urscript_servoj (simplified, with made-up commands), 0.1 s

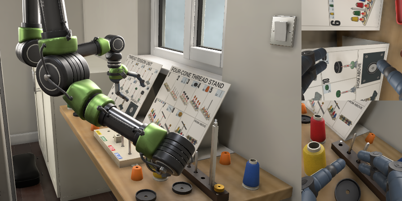R joints 48 0 71 42 -113 -45, 412 -296 94, 68 63 -37, 73 -58 35, 19, tips 0 -19 145, 12 18 146, -12 18 146. L joints 15 -12 111 0 -99 -15, 463 300 152, 64 0 -76, -76 0 -64, 81, tips 0 50 146, 12 -48 147, -12 -48 147. Torso joints 726. Base. Camera 28 -1095 513, 33 90 -27, 94 -34 1
right: servoj([0.8381, -0.0046, 1.2324, 0.7276, -1.9794, -0.7869])
right: rq_move(216)
right: set_thumb([0.000, -0.019, 0.145])
right: set_index([0.012, 0.018, 0.146])
right: set_middle([-0.012, 0.018, 0.146])
left: servoj([0.2651, -0.2120, 1.9363, -0.0001, -1.7211, -0.2669])
left: rq_move(91)
left: set_thumb([0.000, 0.050, 0.146])
left: set_index([0.012, -0.048, 0.147])
left: set_middle([-0.012, -0.048, 0.147])
set_torso([0.726])
set_base([0.000, 0.000, 0.0000])

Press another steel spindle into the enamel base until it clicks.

right: servoj([0.8737, -0.0115, 1.0895, 1.0110, -1.9076, -0.5916])
right: rq_move(215)
left: set_index([0.012, -0.049, 0.147])
left: set_middle([-0.012, -0.049, 0.147])
set_base([0.000, 0.000, 0.0001])
